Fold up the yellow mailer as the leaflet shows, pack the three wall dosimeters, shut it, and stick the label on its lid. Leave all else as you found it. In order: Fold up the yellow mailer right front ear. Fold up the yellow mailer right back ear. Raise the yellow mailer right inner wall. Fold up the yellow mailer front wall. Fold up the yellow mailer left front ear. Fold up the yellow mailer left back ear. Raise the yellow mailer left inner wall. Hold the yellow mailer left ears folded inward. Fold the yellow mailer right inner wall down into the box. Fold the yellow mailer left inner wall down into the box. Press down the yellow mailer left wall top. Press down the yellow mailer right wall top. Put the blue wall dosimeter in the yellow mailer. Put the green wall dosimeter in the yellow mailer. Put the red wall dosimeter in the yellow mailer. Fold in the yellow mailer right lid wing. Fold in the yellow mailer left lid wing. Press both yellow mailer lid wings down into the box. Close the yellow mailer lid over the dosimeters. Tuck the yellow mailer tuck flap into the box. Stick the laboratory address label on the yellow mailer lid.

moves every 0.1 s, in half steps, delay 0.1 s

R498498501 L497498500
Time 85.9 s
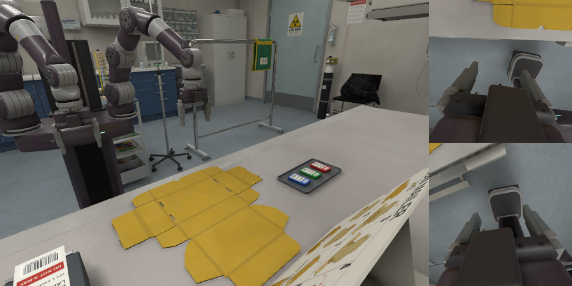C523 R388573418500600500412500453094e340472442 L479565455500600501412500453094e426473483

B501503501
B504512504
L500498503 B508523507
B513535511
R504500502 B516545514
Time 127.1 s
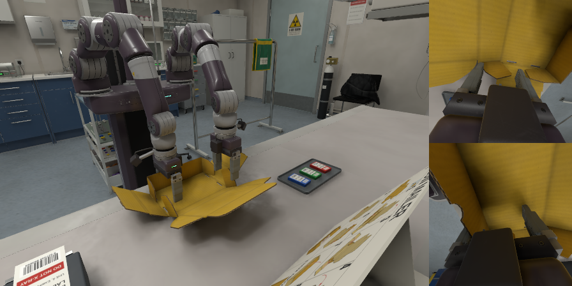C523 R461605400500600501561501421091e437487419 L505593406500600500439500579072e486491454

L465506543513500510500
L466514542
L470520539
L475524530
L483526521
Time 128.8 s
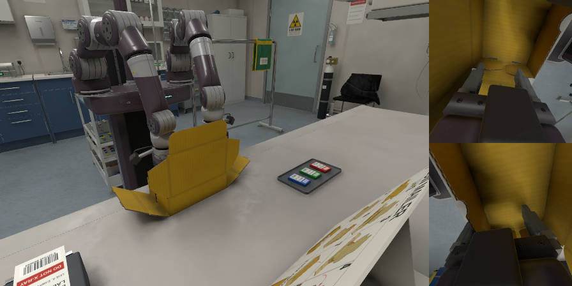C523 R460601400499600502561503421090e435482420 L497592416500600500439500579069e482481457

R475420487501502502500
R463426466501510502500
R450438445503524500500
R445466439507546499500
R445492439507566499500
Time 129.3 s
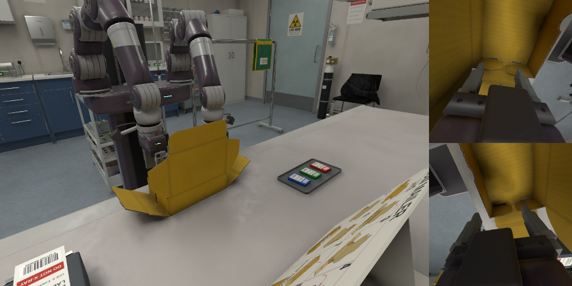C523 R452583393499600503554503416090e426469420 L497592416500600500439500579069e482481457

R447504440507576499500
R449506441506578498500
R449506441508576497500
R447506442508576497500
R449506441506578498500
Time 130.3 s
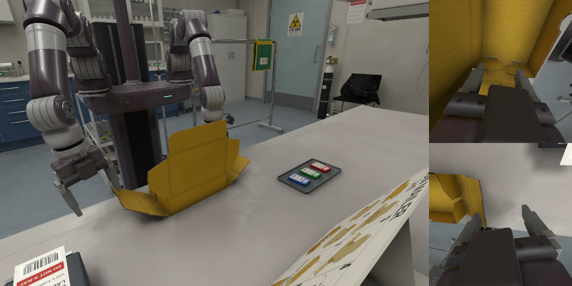C523 R424585362515598509430517431090e402477400 L497592416501600500439500579069e482481457

R499530498500508500500
R503512500498502501500
hold
hold
R529486521503500495470
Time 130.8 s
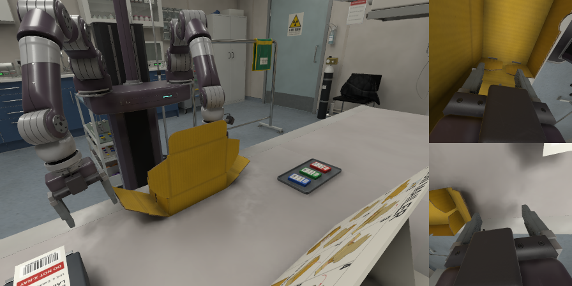C523 R422590360516598507422517440090e401481398 L497592416500600500439500579069e482481457

R556474542510500490500
R572466556515500480500
R574466559522500473500
R570474554520500474500
R565486551515500480500
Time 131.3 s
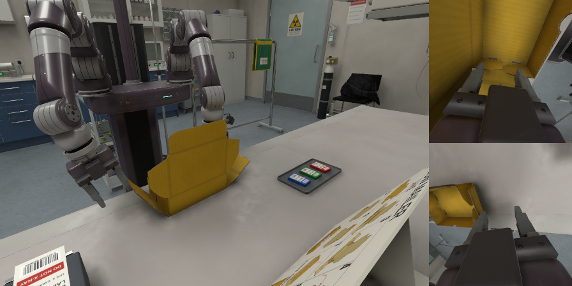C523 R435584370529594517425533442060e404477401 L497592416500600500439500579069e482481457

R563498547510500490500
R560506547
R555520544
R548532539
R539540533498500501500
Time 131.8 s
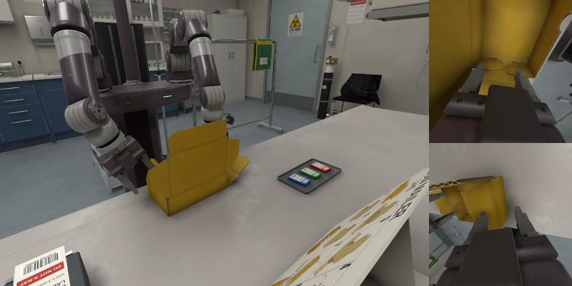C523 R453585383537590524429544445060e414479405 L497592416500600500439500579069e482481457

R531540527495498504500
R523532520490498513500
R515524513483500521500
R505522503478500527500
R498524497477498529500
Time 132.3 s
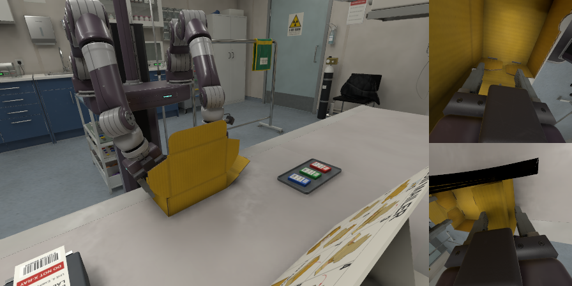C523 R459593389526595516425531442060e423481410 L497592416500600500439500579069e482481457

R494524492478498527500
R493520491479500524500
R491518489482500519500 L493528513
R493518491488500514500 L493522513
R493512495493500508500
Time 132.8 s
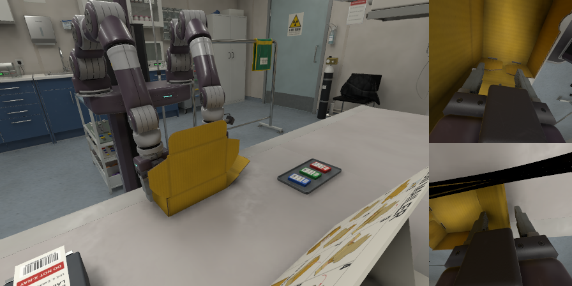C523 R457599387505600499421503438061e431483413 L497592416500600500439500579069e482481457

R496504498
hold
hold
R497506500498500501465
R496512498
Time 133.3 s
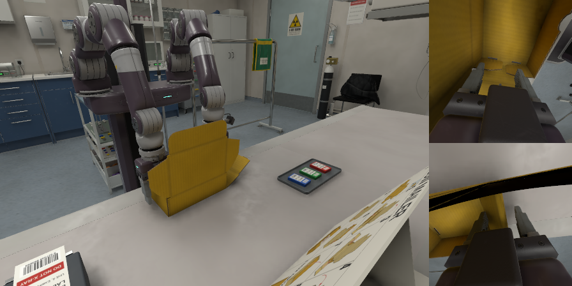C523 R456600386503600497421501439061e431483414 L497591416500600500439500579069e482481457

R495516497
R492516496 L494522512
R492516496
hold
hold
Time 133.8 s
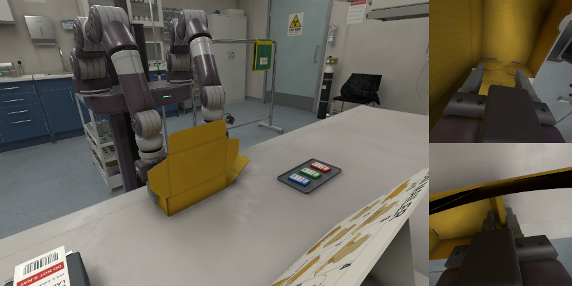C523 R456601386504600497421501439027e431484413 L497591416500600500439500579070e482481457

R492514496
R492514496500498503479
hold
R492512496497500502500
hold
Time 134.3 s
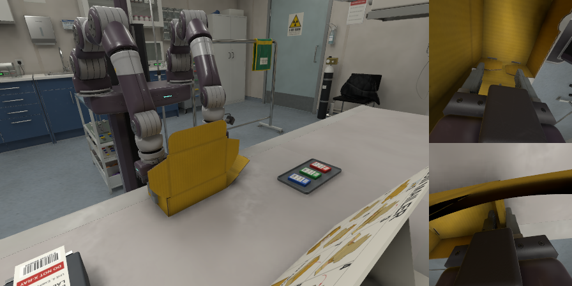C523 R456601386505600499421503438023e431485412 L497591416499600500439500579069e482481457

hold
hold
R494510499
hold
R494508499
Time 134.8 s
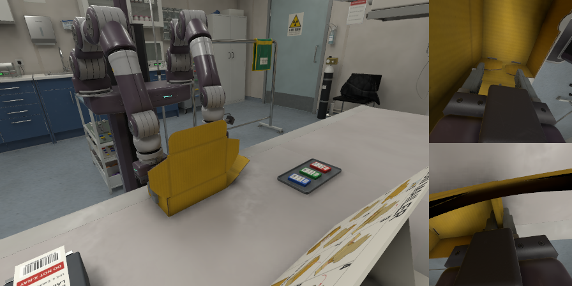C523 R456601386505600499421503438015e430484412 L497591416500600500439500579069e482481457

hold
hold
R497506500
R497504500
hold
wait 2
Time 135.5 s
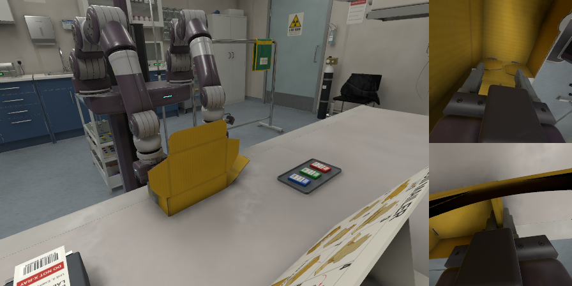C523 R456601386505600498421502438015e430484412 L497591416500600500439499579069e482481457

R497508500497500505511
R497512500
R497516500
R498510501
R498508501
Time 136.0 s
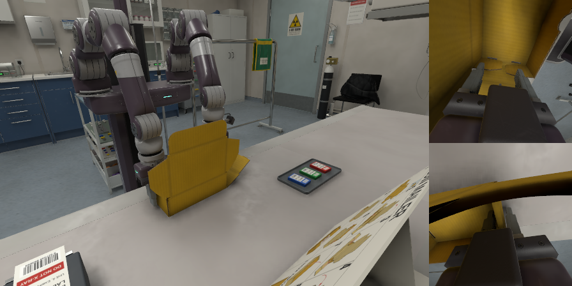C523 R456603386503600497421500438026e431486412 L497591416500600500439499579069e482481457

hold
R497502500
hold
R497500500500500500480
hold
hold
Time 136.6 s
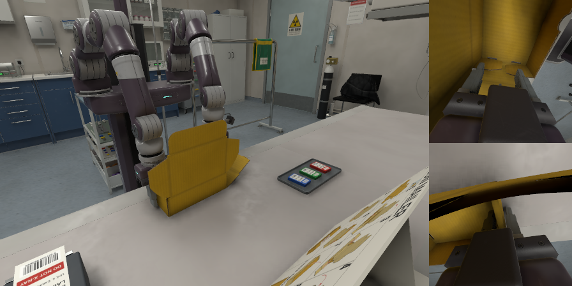C523 R456604386503600497421500438016e431486412 L497591416500600500439499579069e482481457

hold
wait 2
R500498500
R500496500
R500494500
hold
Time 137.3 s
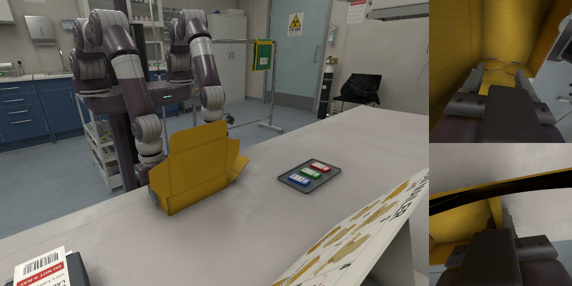C523 R455604386502600497421500438013e431486412 L497591416500600500439500579069e482481458

hold
hold
R500502500502500499508
R500506500
R500508500
R500508500
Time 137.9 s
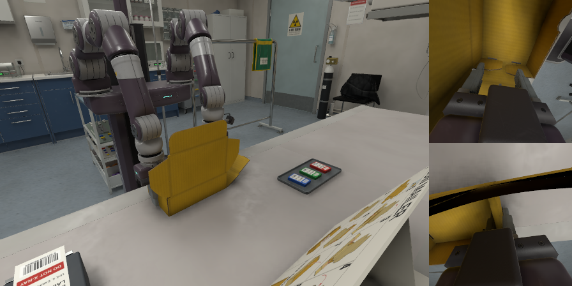C523 R455604386503600497421500438013e431487412 L497591416500600500439500579069e482481457

R500512500500500500508
R500516500
R500516500500500500508
hold
hold
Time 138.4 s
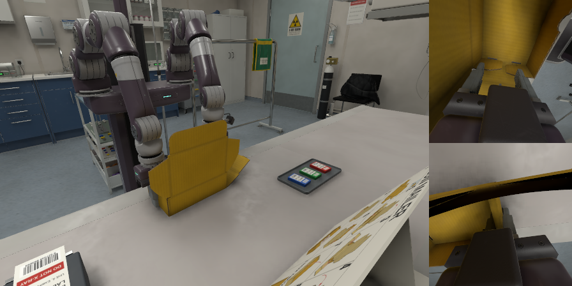C523 R455605385503600497422500438014e431487412 L497591416500600500439500579069e482481457

hold
L499496511
L505472516501496502500
L525454526500482503500
L544450537500466503500
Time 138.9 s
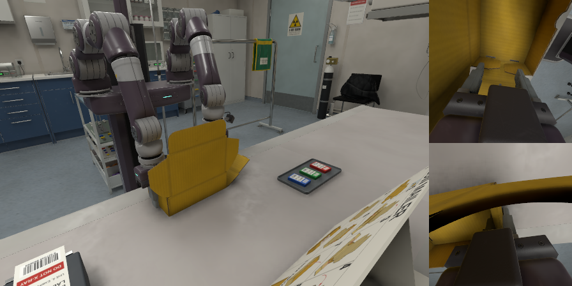C523 R456605385503600497422501438014e431488412 L497589418499600501438499579070e482479459

L553470545499444506500
L551492546499428508500
L551504546500420510500
L552506543500418510500
L552506543500418510500
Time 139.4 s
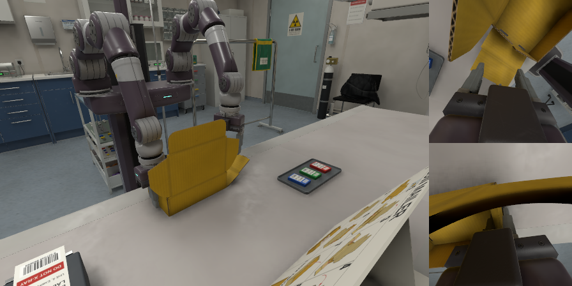C523 R456605385503600497421501438014e431488412 L510583428493600498407494537070e492472467

L552504543499418508500
L550504545499418508500
L550508545499420508500
L546518540499428508500
L537530532498440507500
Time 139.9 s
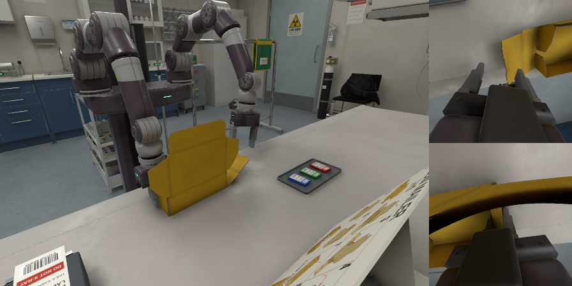C523 R456605385503600497421501438014e431488412 L524585440489599490408486464070e503472476

L521542517500464503500
L505546506
L496530501500498500500
L497510500
hold
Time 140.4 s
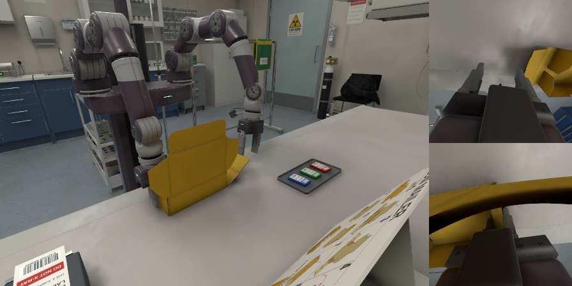C523 R456605385503600497421501438014e431488412 L529594444488598486423482439070e508479477

hold
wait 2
L496498501
L494496502
hold
hold
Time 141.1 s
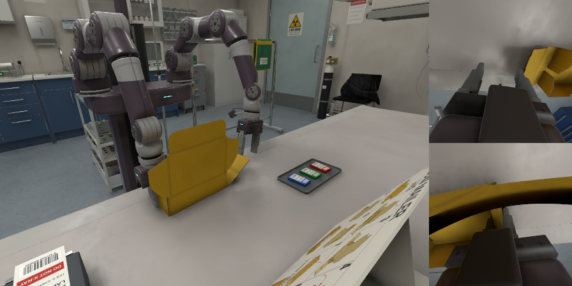C523 R456605385503600497421501438014e431488412 L528594444489598486423482439070e508479477

hold
L483492488498500504490
L466480473493500508500
L457468465489500511500
L450464463488500514500
L447468458488500517500
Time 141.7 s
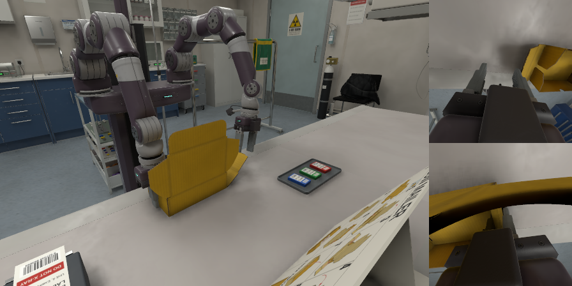C523 R456605385503600497421500438014e431488412 L522589439483597481424474440060e505475477

L445468456486500518500
L444478455485500520500
L442488452487500515500
L439498451492500509500
L441506454
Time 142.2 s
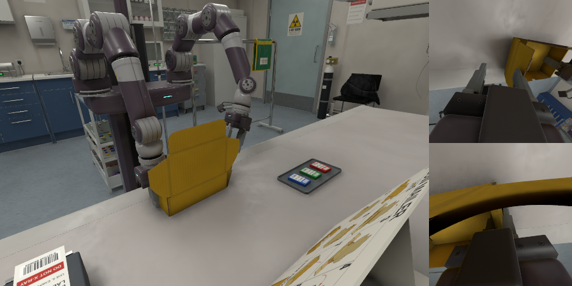C523 R456605385503600497421501438014e431488412 L509584428470591471429458443060e501474474

L445520459
L450532463
L458538469500500500500
L466538476503500498500
L475532484510500487500
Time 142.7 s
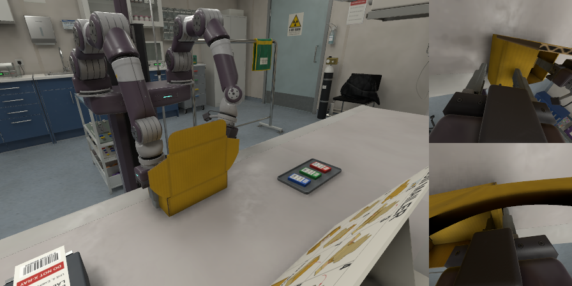C523 R456605385503600497421501438014e431488412 L495591417469590470430457443060e493481465

L484524490517500479500
L493520498522500473500
L502522503523500471500
L508522507522502473500
L509520508520502474500
